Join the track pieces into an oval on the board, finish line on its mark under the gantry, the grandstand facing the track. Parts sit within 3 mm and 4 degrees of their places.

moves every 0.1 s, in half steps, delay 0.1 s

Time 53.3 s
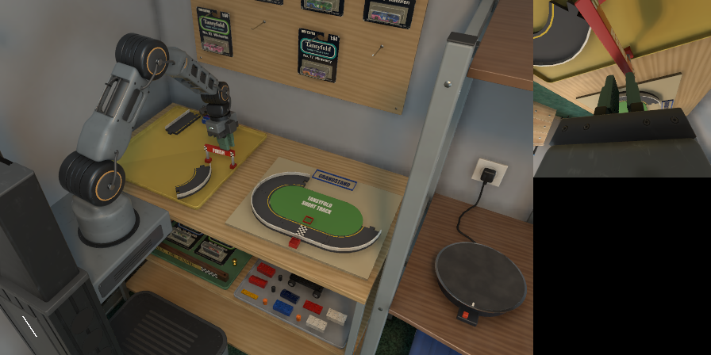C541 R462718553516598491551500586014e421615501

R426500592497436493500
R424500591499436494500
R424500591500436492500
R424500591500436492500
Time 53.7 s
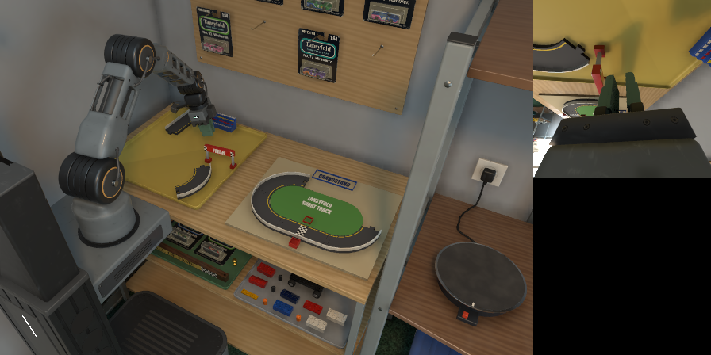C541 R445718573525597499504500600014e412619510

R423500593502436492500
R423502593504436493500
R423504593504436493500
R423506595506436493500
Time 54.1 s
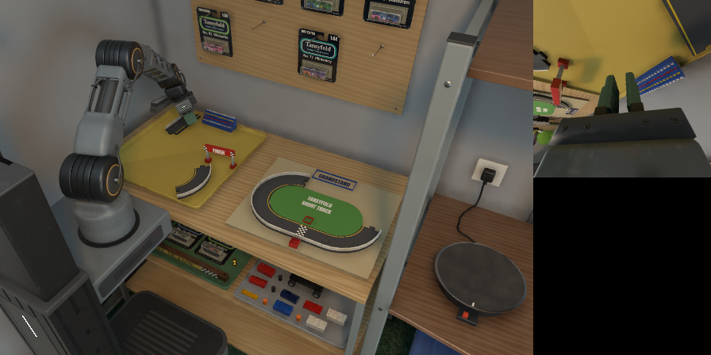C541 R428718594528595513456500590014e403626517

R423510593506436493500
R427520586505440495500
R435530575507448497500
R457538554507464497500
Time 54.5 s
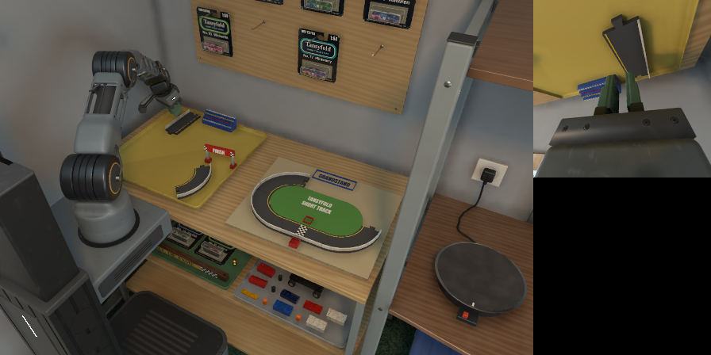C541 R411722613523593528421501561014e396637524

R476540531504478499500
R491528514502490500500
R499514504
hold
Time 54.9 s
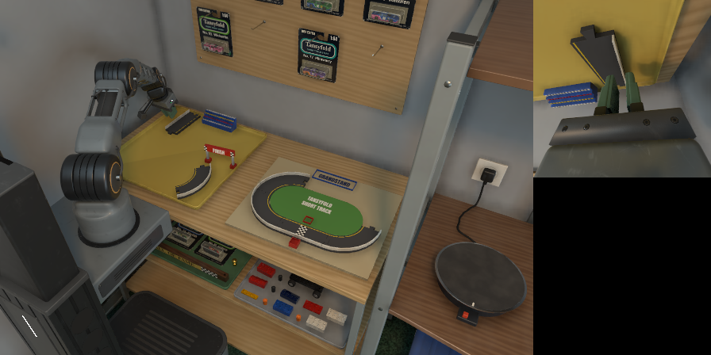C541 R408728617520592532415500552014e395644526

hold
R500500500
hold
R500502500
R502514500
R502526500
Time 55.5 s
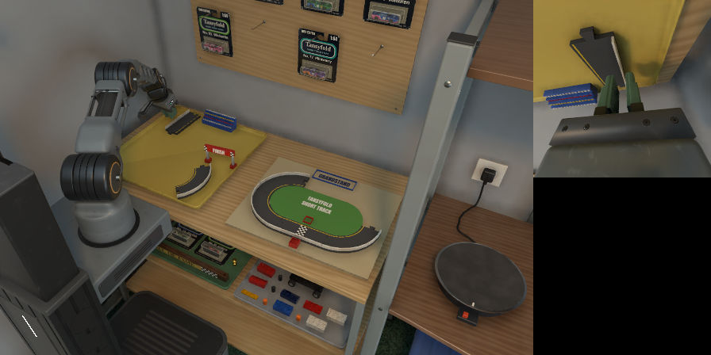C541 R408729617520592532415500553014e395645526

R502530500
R500526500
R500520500
R500516500
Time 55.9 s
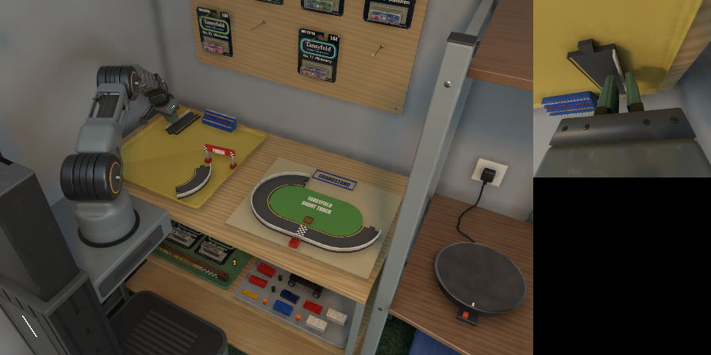C541 R408735617520592532415500553014e395648528

hold
hold
R500498498500500500495
R500500498
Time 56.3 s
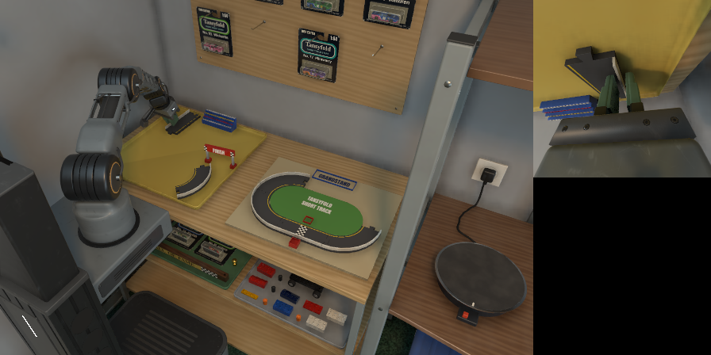C541 R408736617520592532415500553014e395649528

hold
hold
hold
R500500500500500500497
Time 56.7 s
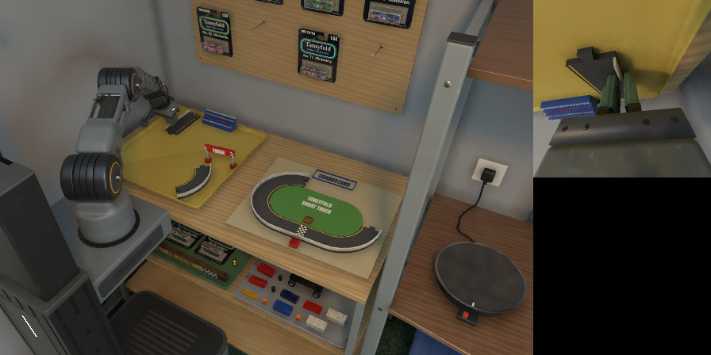C541 R408737617520592532415500553009e395649528

hold
R500500500500500500497
hold
hold
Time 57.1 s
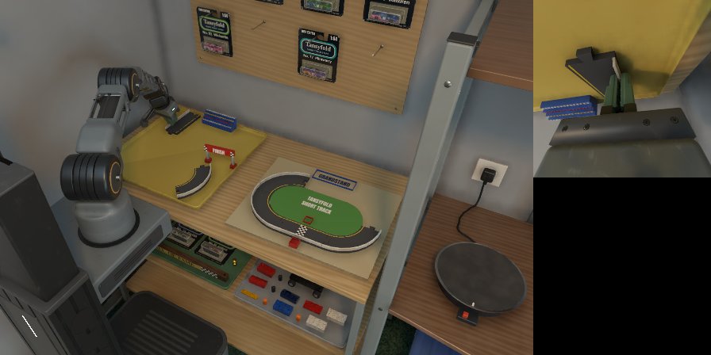C541 R408737617520592532415500553002e395649528

R500498500500500500504
R500492500
R500484500
R500474500
R500466500
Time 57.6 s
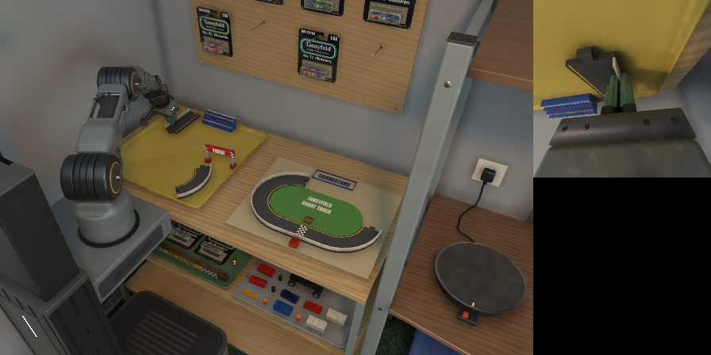C541 R408734617520592532415500553002e395647527

R500466500
R500474500
R500488500
R500496500
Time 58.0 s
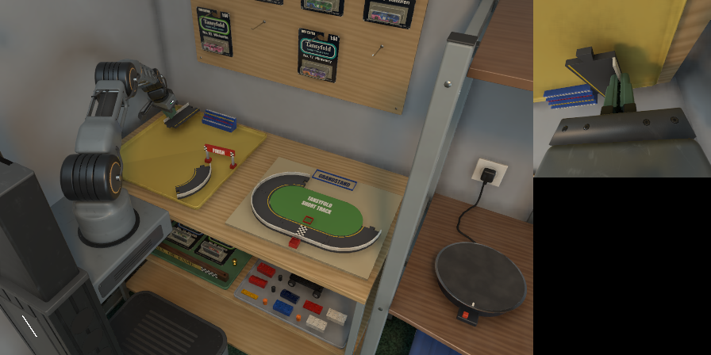C541 R408728617520592532415500553002e395643526

hold
hold
R512484494500504500500
R526468484500508500500
R551466467500516500500
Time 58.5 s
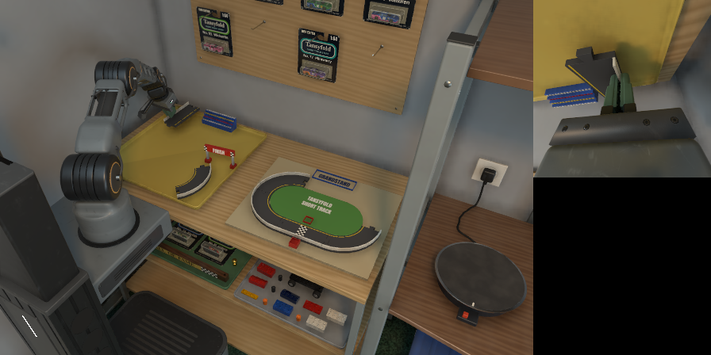C541 R409726616521592532416500555002e396640525

R575474452500522500500
R592484441500528500500
R602490433498532500500
R604494430498532500500
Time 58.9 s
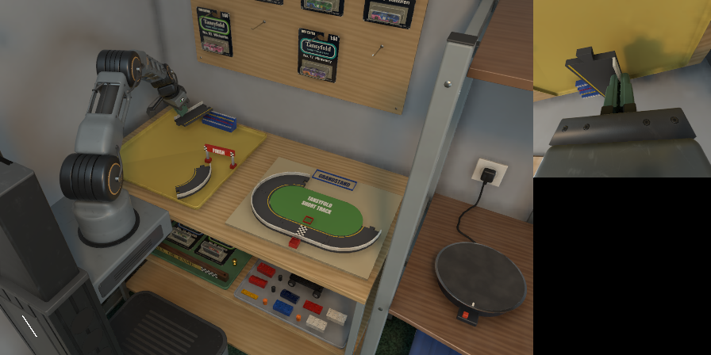C541 R427721605526592528428500569002e404630519

R604498430500532500500
R604500430500532500500
R606500430498534500500
R606498430499534498500
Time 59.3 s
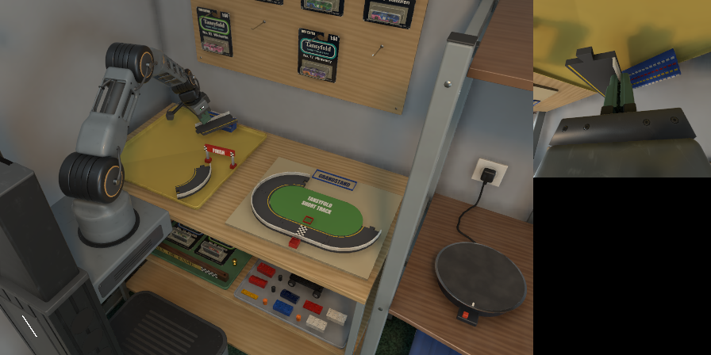C541 R450720589532593520447500585002e414625513

R604500430500532498500
R604498430500532500500
R604498430498534500500
R604500430498534500500
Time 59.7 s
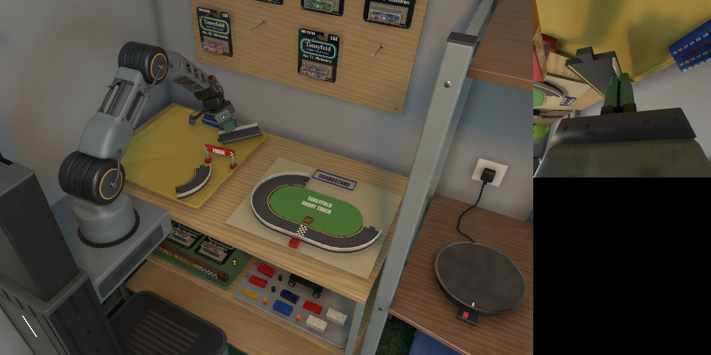C541 R474720574536593512470500595002e425624508

R603500429500532500500
R604500430500532498500
R604500430500532498500
R602500431498532500500
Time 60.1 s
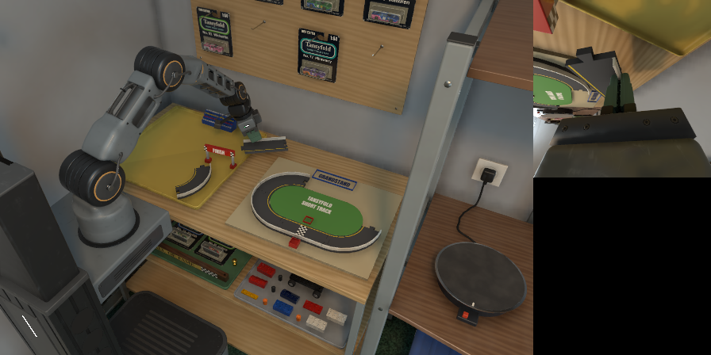C541 R497720558538593502495500600002e436627502

R602498431498532500500
R603500429500532498500
R604502430500532498500
R604504432500534500500
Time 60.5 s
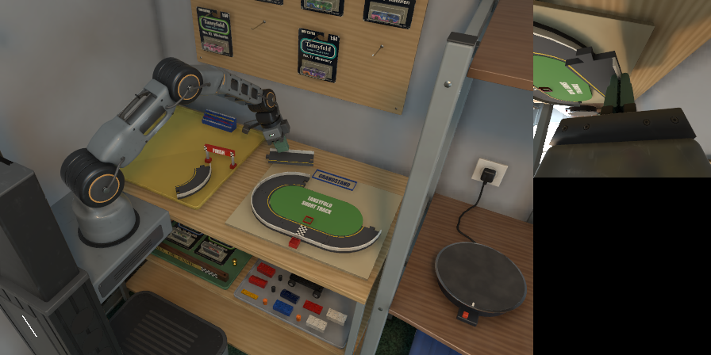C541 R520720542537593493519500598002e447634497

R602510433500532500500
R593520435499530498500
R583530443499526498500
R556542464500518500500
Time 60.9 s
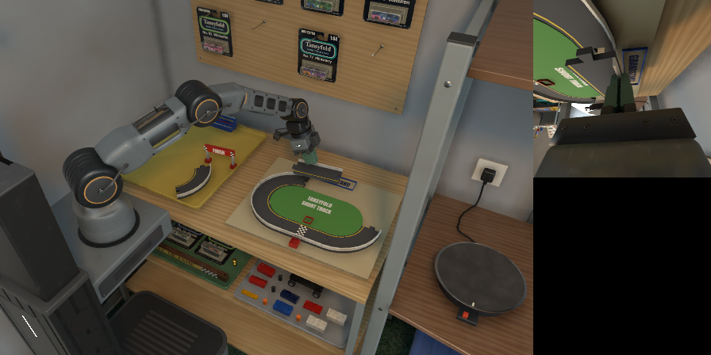C541 R541723527534593484543500591002e458652492

R527546482500508500500
R507532496
R502516500
hold
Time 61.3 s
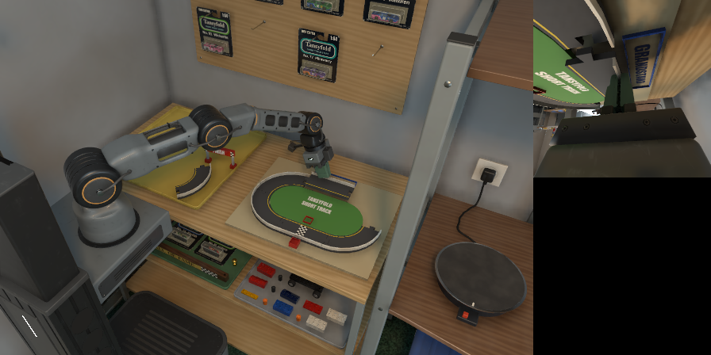C541 R547731524533593482548500588002e460662492

hold
hold
R495502503
R491502504
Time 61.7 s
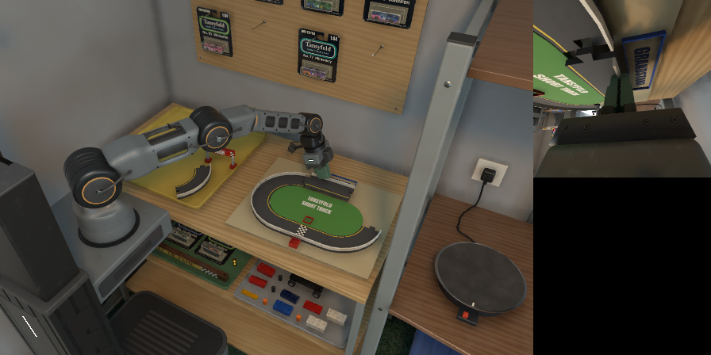C541 R547732524533593482548500588002e460662492

R493502503
R498502500
R502506500
R502510500
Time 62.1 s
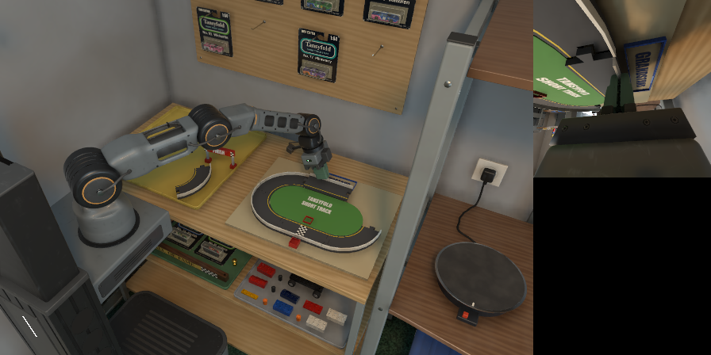C541 R546733524533593482548500588002e460662492

R500512500
R498512500
hold
R500502500
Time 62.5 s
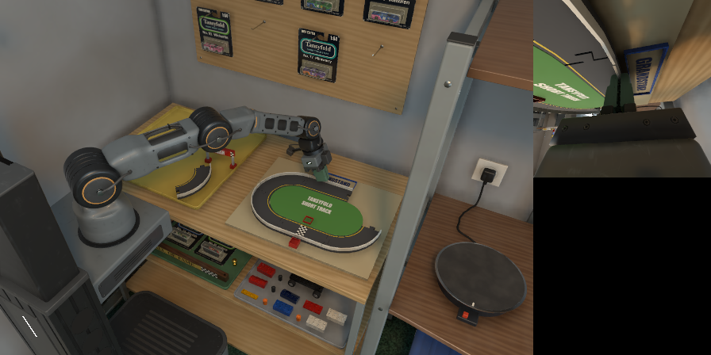C541 R546735524533593482548500588002e460663492

hold
hold
R500500500500500500513
hold
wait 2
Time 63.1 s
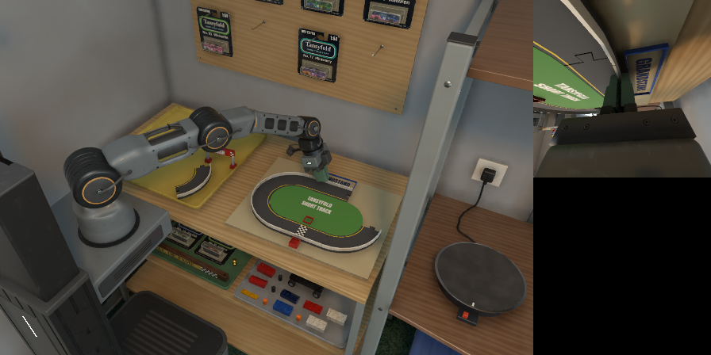C541 R546735524533592482548500588012e460663492

R500500500
hold
hold
R500500500
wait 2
R500480502
R495460505
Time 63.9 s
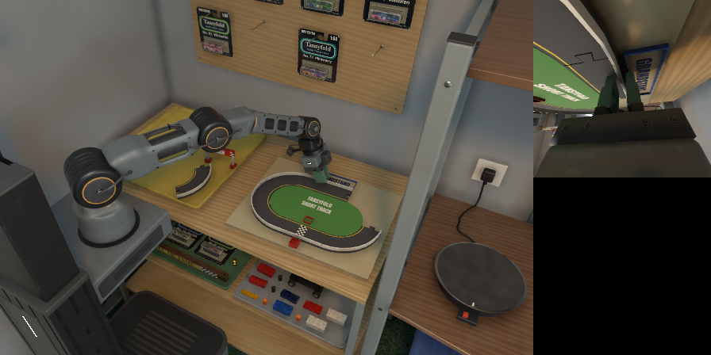C541 R546735524533593482548500588015e460662492

R476450525504500501500
R456452547508500502506
R438462566510500502500
R424474579511500505500
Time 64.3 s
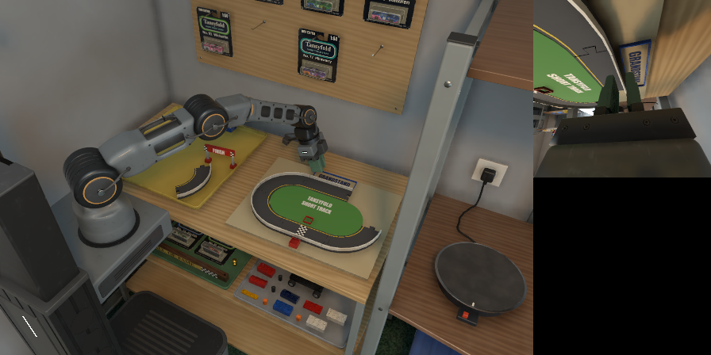C541 R537724534533594486548496588019e455649495

R419484584513498505500
R419492586513498505500
R419496586513500505500
R417498585513500505500
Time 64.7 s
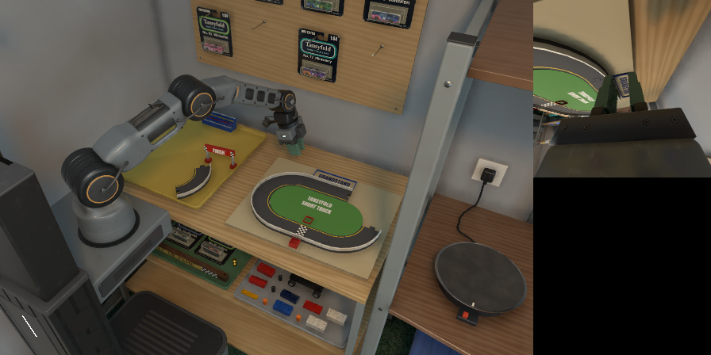C541 R521721550530595495547490588021e447642502

R419498584513498505500
R419500584513498505500
R419500586514498503500
R419500586514498503500
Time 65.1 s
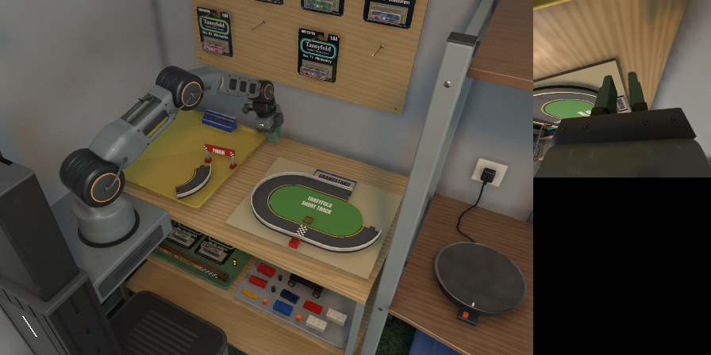C541 R503721569527596505547483587021e439640509

R419500584513498505500
R419500584513500505500
R419500586515500506500
R419500586513498505500
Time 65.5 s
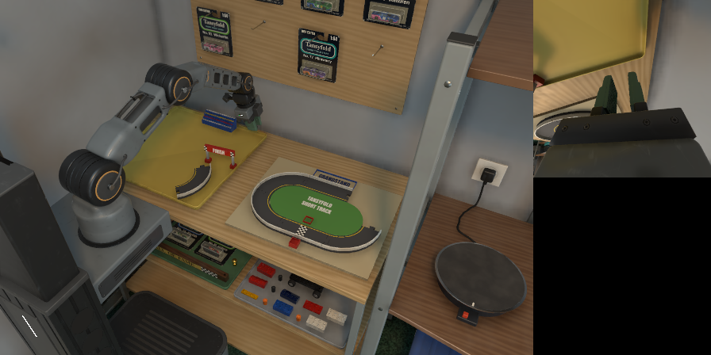C541 R485721588524596515547475585021e431642515

R419500584514498503500
R419500584514498503500
R422500581514498503500
R430500572511498505500
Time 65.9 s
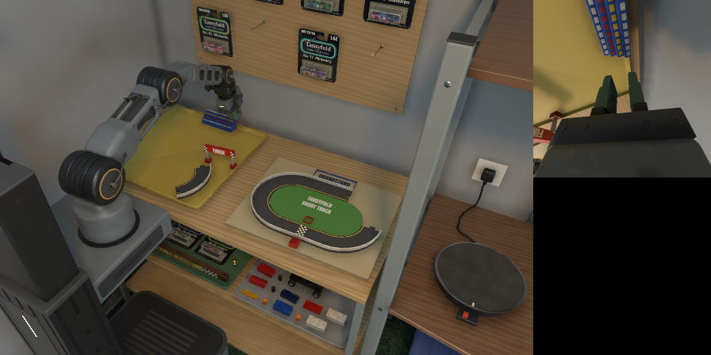C541 R467721607521595525546468583021e423649522

R443500559509500504500
R460502542508500502500
R479504522
R494506507
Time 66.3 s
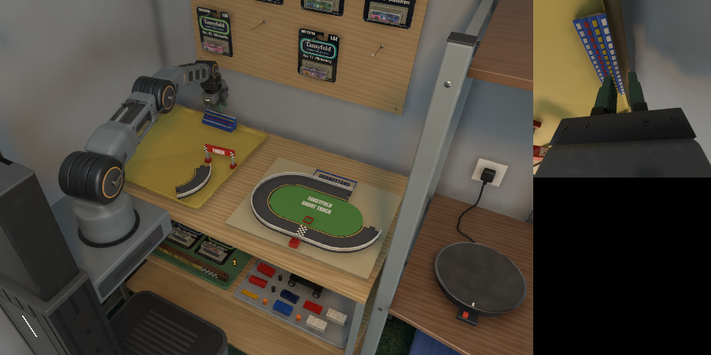C541 R455721618519593531547464581021e418657525

hold
hold
hold
hold
hold
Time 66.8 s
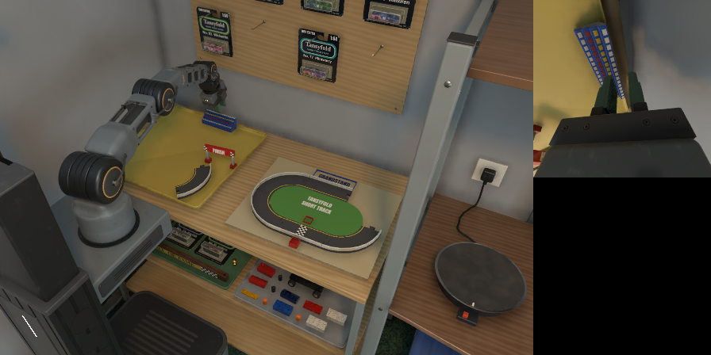C541 R455722619519593531547464581021e418657525

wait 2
R502514499
R502528499
R502532500
R500526502
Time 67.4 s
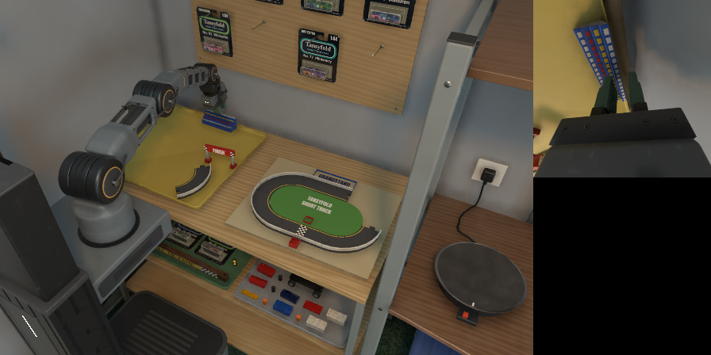C541 R456726619519593531547464581021e419661526

R500520500
R500514500
hold
R500502500
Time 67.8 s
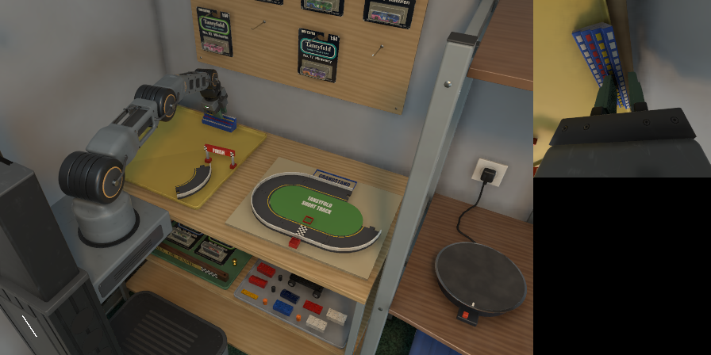C541 R456730619519593531547464581021e419663526

R500500500500500500494
hold
hold
R500498500
hold
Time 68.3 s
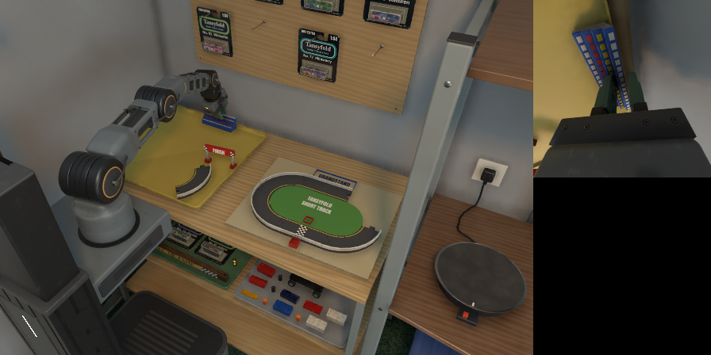C541 R456730619519593531546464581017e419663526

R500500500500500500495
hold
R500500500500500500497
hold
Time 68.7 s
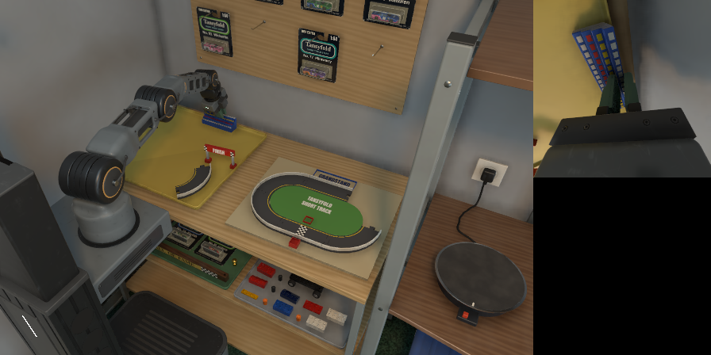C541 R456730619519593531546464581010e419663526

R500500500500500500497
R500498500
R500488500
R500476500
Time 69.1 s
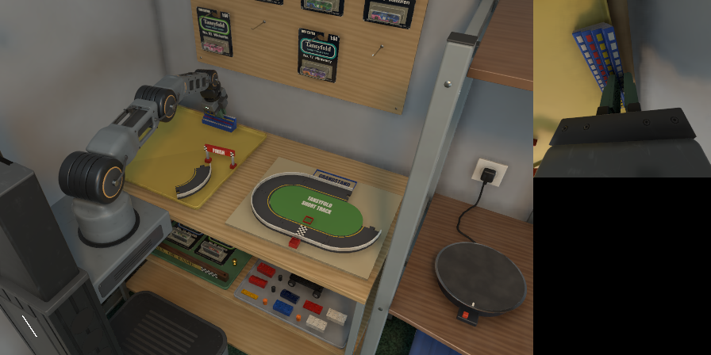C541 R456729619519593531547464581010e419662526

R500464500
R500454500
R500454500
R500464500
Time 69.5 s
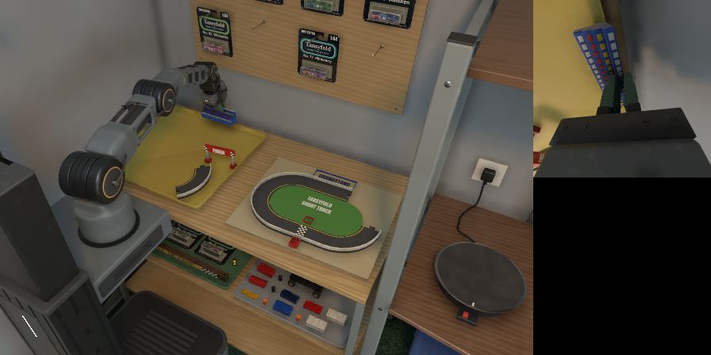C541 R455720619519593531546464581010e419656525

R500480500
hold
hold
hold
R499480494500502500500
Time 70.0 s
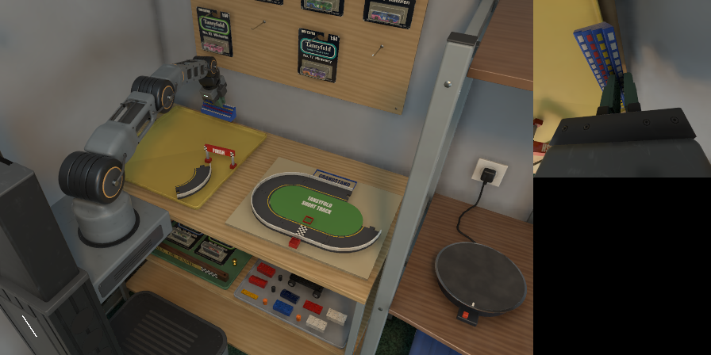C541 R455718619519593531547464581010e418655525

R498460483500508500500
R492448461502520500500
R488450436500532500500
R484456408500542500500
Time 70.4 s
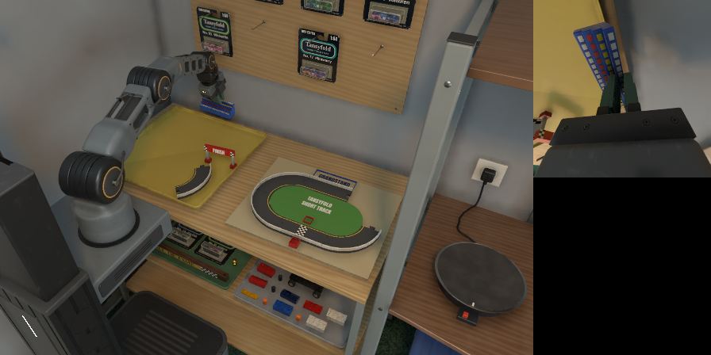C541 R454708610523593529558463573010e416637520

R480468391500552502500
R478480382498556501500
R478488380498558500500
R478492380498558500500
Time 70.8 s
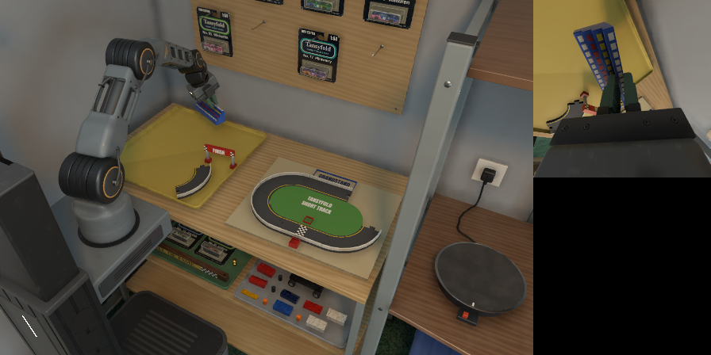C541 R450703588531593519580464548010e411616507

R476496380498558501500
R476498380498558501500
R477500378498558500500
R477500378498560500500
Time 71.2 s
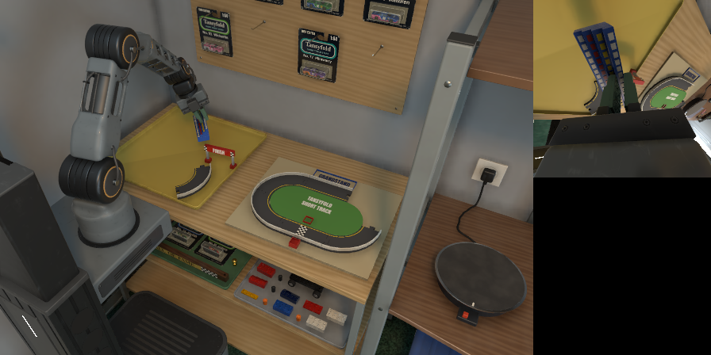C541 R445703562536593505593464510010e406604494

R476500382498560500500
R477500386498556501500
R479500395498550501500
R482500416498542500500
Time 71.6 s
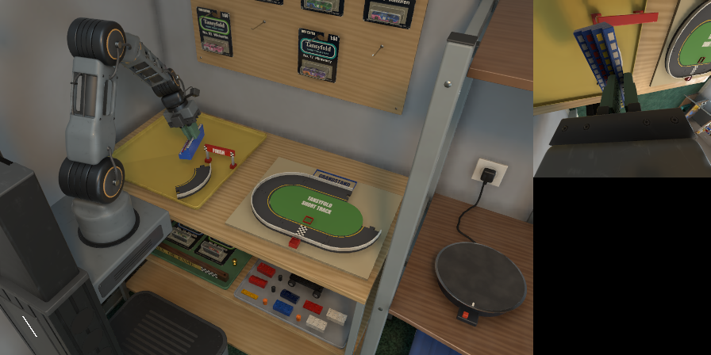C541 R440703536534593489589464471010e403598482

R488500438498532500500
R494500464498518501500
R497500485500508502500
R499500496500504500500
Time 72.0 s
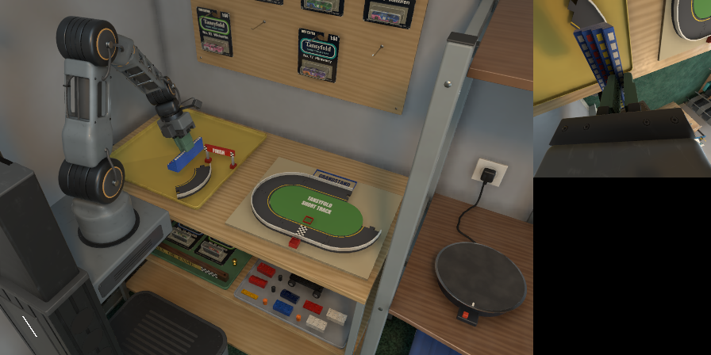C541 R437703524531593482581464454010e402596478

hold
hold
hold
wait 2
B499500503
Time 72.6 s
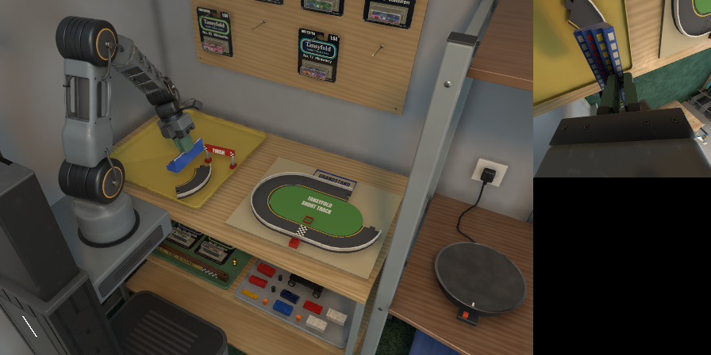C541 R437703524531593482581464453010e402596478

B497500510
B494500519
B491500528
B489500536
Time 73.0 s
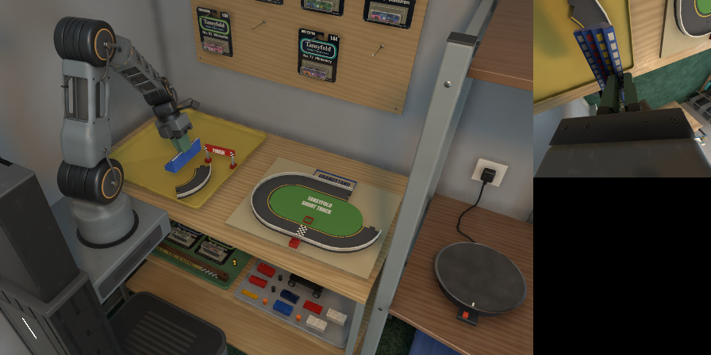C541 R433703524532593483582464456010e399596477

B487499542
R498500501 B485499548
B483499553
B481499559
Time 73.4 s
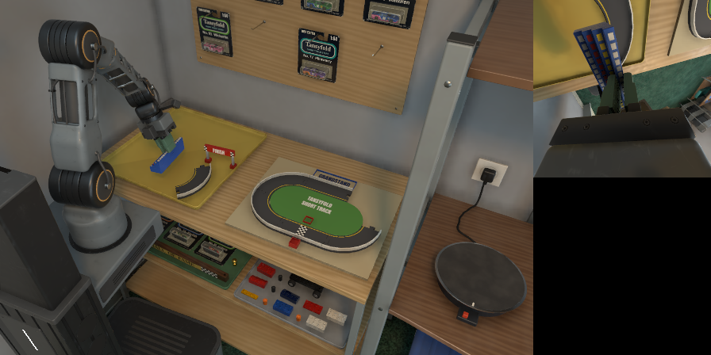C541 R419703525534593487587464467010e391596473

B479499565
R500498498500498500500 B477498571
B476498575
B475498577
